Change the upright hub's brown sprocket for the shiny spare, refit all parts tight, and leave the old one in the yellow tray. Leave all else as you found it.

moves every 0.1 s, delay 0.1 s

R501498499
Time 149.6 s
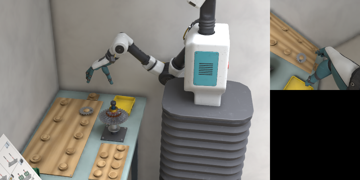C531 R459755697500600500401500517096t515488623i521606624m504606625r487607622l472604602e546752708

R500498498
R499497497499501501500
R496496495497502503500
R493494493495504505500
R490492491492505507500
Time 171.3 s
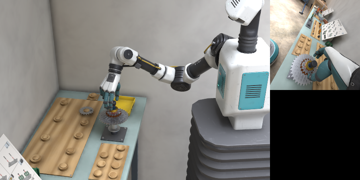C531 R478755648500600500460500408067t515506624i524587626m506587625r490541565l478539560e557736670

R502499499499503501500r500500501
R502499499498507501500
R503499500497513501500
R504499500497517502500
R505499500497520503500
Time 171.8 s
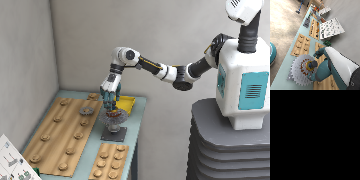C531 R478755648499600498453498412067t515506624i524588626m506587625r490541566l478539560e561737672

R505499499496520503500
R505499499496521503500
R504500499496522504500
R504500499497522504500
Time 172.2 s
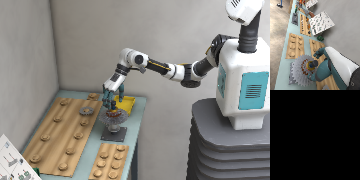C531 R479755648495600494431492428067t515506624i524588626m506587625r490541566l478539560e571737678

R505500499497521504500
R505499498498521504500
R505500498498521504500
R504500498498522505500
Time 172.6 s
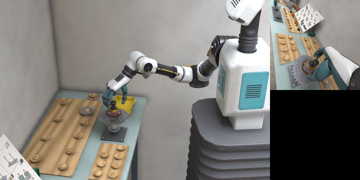C531 R481756648487599493413485453067t515506624i524588626m506587625r490541566l478539560e581740677

R504500499498522505500
R504500498499521505500
R504500498500521504500
R504500498500519504500
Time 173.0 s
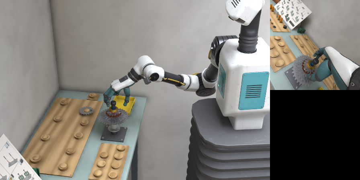C531 R482756648479598495405479477067t515506624i524588626m506587625r490541566l478539560e586746670

R503500498500516503500
R502500499500511502500
R501500499501506501500
hold
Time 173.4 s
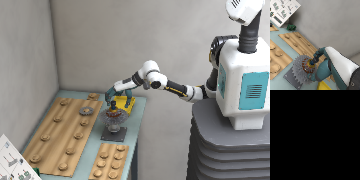C531 R483757648475597499403475498067t515506624i524588626m506587625r490541566l478539560e588753656

hold
hold
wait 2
R500499498
R499499498
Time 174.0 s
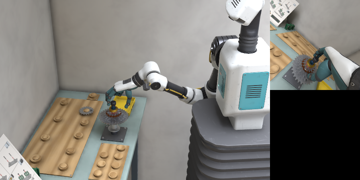C531 R483757648474597500403474499067t515506624i524588626m506587625r490541566l478539560e588754654

hold
hold
hold
R502498499
R504498499
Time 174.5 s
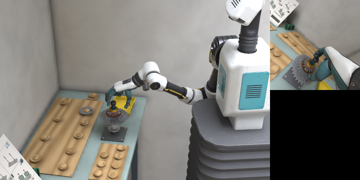C531 R483757648474597500403474499067t515506624i524588626m506587625r490541566l478539560e588754654

R506498499
R505499497
R505499491
R506499484
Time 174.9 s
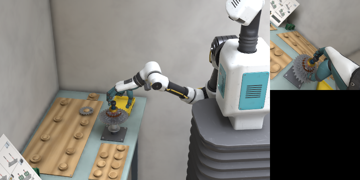C531 R484757647474597500403474499068t515506624i524588626m506589625r490541566l478539560e590755653

R509498482m501498500
R513498485m501495500
R515498495m501492500
R516499504m500491500
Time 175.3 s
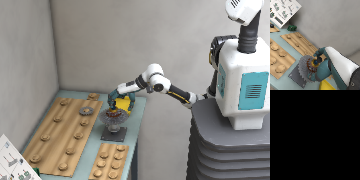C531 R487757642474597500403474499070t515506624i524588626m507593625r490541566l478539560e590757644

R513499514500500500500m499490500
R509499520m497489500
R503499525m496490499
R497500528m493493499
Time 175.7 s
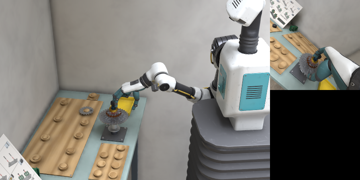C531 R492756647474596500404474497063t515506624i524587626m509581625r490541566l478539560e598752661

R490501522m496501500
R486500514m498504501
R484499502i499507499m500506501
R484498492i500509499m501505500
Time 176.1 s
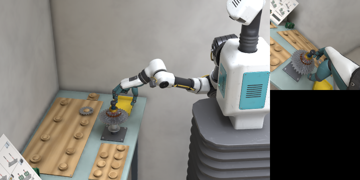C531 R489757654474597500403474499061t515506624i523582626m505583625r490541566l478539560e597746671

R487498483i501509499m501503500
R491498477i502509500
R498498473m500501500
R504498475i503499500
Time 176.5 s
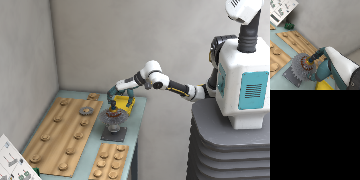C531 R484757647474597500403474500070t515506624i523593625m506589626r490541566l478539560e590754653

R509498481i501496500
R513498487i501495500m501495500
R515498496m501493500
R515498505i500498500m500492499
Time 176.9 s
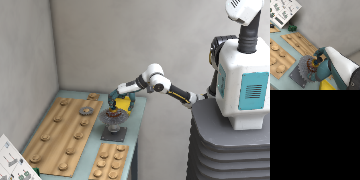C531 R487756642474597500403474499070t515506624i524589625m507593626r490541566l478539560e591757645

R512498514m499490499
R509499520m497490499
R503499525m496492499
R497499528m493494500
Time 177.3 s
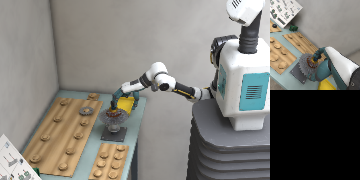C531 R491756645474597499404474497064t515506624i525586625m512584624r490541566l478539560e596754655

R490501523m496501501
R486501514i498505500m498504501
R484500503i498508501m500505501
R484499492i499509500
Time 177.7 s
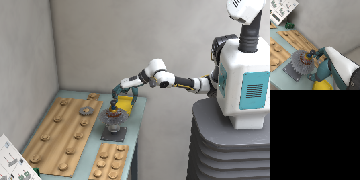C531 R489756654474597500403474499061t515506624i523581625m506583625r490541566l478539560e597746671

R487498483i501509500
R491498477i502507500m500501500
R498498474i504503500
R504498476i503498500
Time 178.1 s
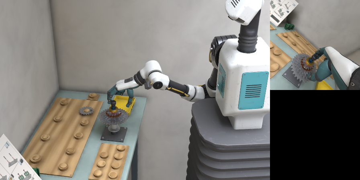C531 R484756648474597500403474500069t515506624i522593625m506587626r490541566l478539560e591753658

R509498481i501497500
R513498487i500496500
R515499496m501493499
R515499505i500498500m501492499
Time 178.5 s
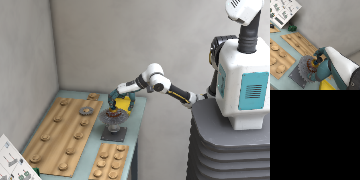C531 R487756642474597500403474499070t515506624i524589625m507593626r490541566l478539560e590757644

R513498514m499491499
R509499521i500499500m498491499
R503499525m496493499
R496500527
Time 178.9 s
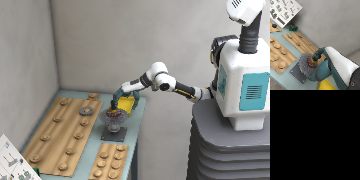C531 R491756646474596500404474498063t515506624i524587625m510581624r490541566l478539560e596754656

R490501520m497503501
R486500513i498505500m498504501
R484499502i499508500m499505501
R484498492i500509500
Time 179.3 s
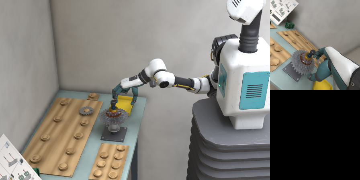C531 R489756654474597500403474499062t515506624i523581625m506584625r490541566l478539560e597746671

R487498483i501510500
R491498477i502510499
R497498474
R504498475i503499500
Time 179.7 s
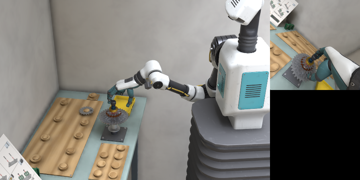C531 R484756648474597500403474500069t515506624i522593625m506587625r490541566l478539560e591753658

R509498481i502496500
R513498488i501495501m501496500
R515499498m501495500
R514499506m500495500
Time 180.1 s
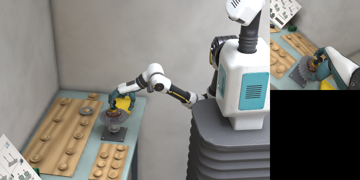C531 R487756642474597500403474499069t515506624i524589625m507590625r490541566l478539560e590757644

R511499514
R507500520m498497500
R501500524
R495501523m497504501
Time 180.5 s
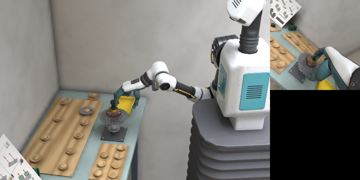C531 R492755647474596500404474498064t515506624i524588626m508582625r490541566l478539560e597754656

R489500517m498504500
R486499510m500503500
R484499501i500507499
R485499492i501507499
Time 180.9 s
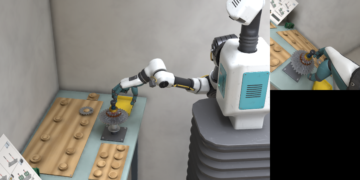C531 R489756654474597500403474499065t515506624i523584626m506587625r490541566l478539560e597747670

R488499483i501505499
R491498479i502502500
R492497483i502498500
R492497492i501497500
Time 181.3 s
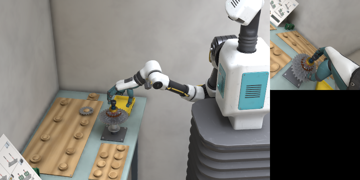C531 R484756648474597500403474499068t515506624i524591625m506587625r490541566l478539560e591753658

R494498498i500497500
hold
hold
hold
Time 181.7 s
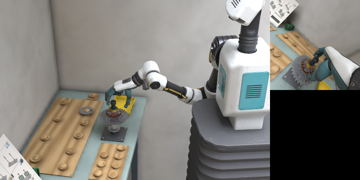C531 R482756648474597500403474499067t515506624i524588625m506587625r490541566l478539560e587754654

hold
R498498499500502497500t500511500i500486501m500488500
R495497499500504493500
R491496499500506489500t500511500i500488500m500488500
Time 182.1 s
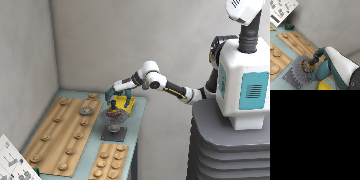C531 R482756648476597500403476501056t515511625i524581626m507582626r490541566l478539560e587754653

R489495499500507486500t500509500i499499500
R489495499499509485500t500503500m500495500
R490495499499512486500t500503500i500503500
R494496499499515491500t500502499i500496499m500498499
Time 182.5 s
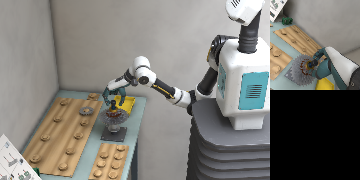C531 R478755648496600500401496513040t515520625i523577626m506572625r490541566l478539560e569753643

R498497498499516496500t501515497i499489498m500493498r500500498l501500498
R501498498500514499500t500505499i500497499m500498499r500499500l501500500
R501498499500511500500t501514497i500495499m500493498r500500498l500501498
R501498500501506500500t500493501i501502501m500504501r500500501l500500501
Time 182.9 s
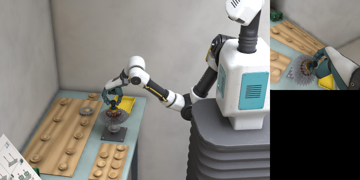C531 R478754647500600500404500530026t515528623i523570624m506568624r490540565l479539559e565753636

hold
Rt499491502
R500498499500500500500t500496501
Rt500499500
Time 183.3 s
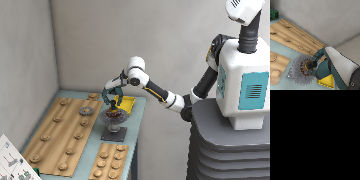C531 R478754648500600500406500533035t515522624i524571625m506571625r490540566l479539560e564753634

Rt500507500i500495500m500496500
R501499499t500506500
Ri500495500m500496500
Rt500504500i500495500m500496500
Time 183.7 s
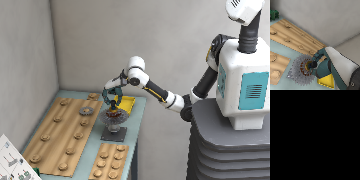C531 R478754647500600500406500533026t515526624i524567625m506568625r490540566l479539560e564753634

Rt500504500i500495500m500496500
Rt500504500i500495500m500496500
Rt500499500i500495500m500496500
Ri499500500m500498500
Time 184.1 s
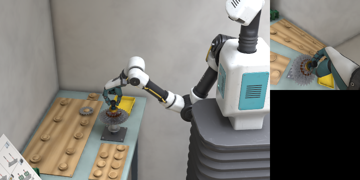C531 R478754647500600500406500533020t515529625i524563626m506564625r490540566l479539560e564753634

Rt501509498i499496499m500497499r500500499l500500499
Rt502519494i498493497m499495497r500500497l500500497
Rt502525492i499490496m499492496l501500497
Rt502522492i498489496r500500497
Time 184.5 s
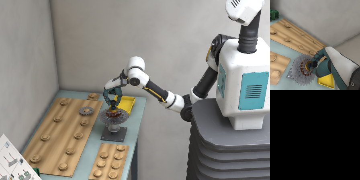C531 R478754647500600500406500533017t515531624i524562625m506563625r490540564l479539557e564753634

Rt502521493m500492497r500500497l501501497
hold
Rr500500497
Rr500500497l500500498
